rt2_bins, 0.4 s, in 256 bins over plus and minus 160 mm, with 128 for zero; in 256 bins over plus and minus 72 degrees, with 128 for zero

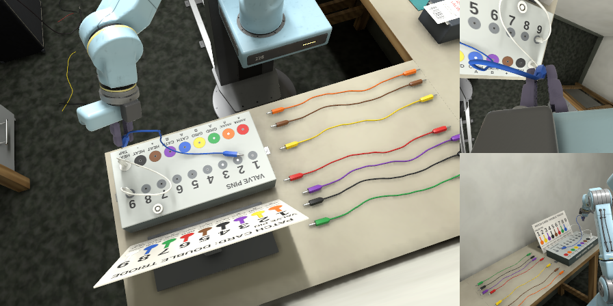R 515 -463 234, 39 -27 -88, 41 -81 43, 13. Camera 871 -313 780, -42 7 -91, 30 95 -7

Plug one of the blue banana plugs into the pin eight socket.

0 152 118 67 172 117 94 255
